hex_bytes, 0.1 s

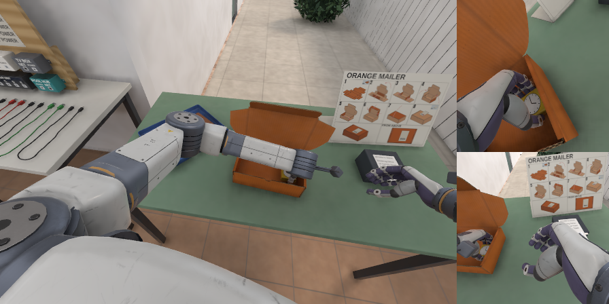R 414 467 266, -57 77 29, 46 0 89, 39, tips 15 20 124, 21 74 125, 4 74 125, -12 75 122, -27 77 109. L 238 598 386, 0 100 0, -26 0 -97, 50, tips 15 -14 124, 21 -78 125, 5 -78 125, -13 -78 122, -28 -90 109. Base. Head 24 51. Camera 1409, 0 77 64, 100 0 0

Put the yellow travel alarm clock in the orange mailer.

80080080080080080097280080080080080080080080080080080080080080080080780A818800800800A1D800800800800800800800800800800800800800800800800800800800800
